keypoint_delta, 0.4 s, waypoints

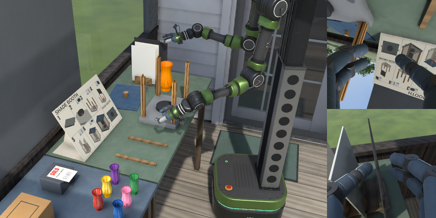R 13 1026 2431, -82 34 45, 46 -5 89, 23, tips 0 -21 146, 12 20 146, -12 19 147. L -3 1154 1716, -62 56 56, -54 21 -81, 38, tips 0 28 145, 12 -27 146, -12 -27 147. Base. Camera 2123, 1 54 84, 100 -1 0

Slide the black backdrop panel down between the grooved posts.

R500529499506498514494500489t500508500i500494500m500492500 L500500500498501496503499503t500499500i500500500m500499500 B500500500
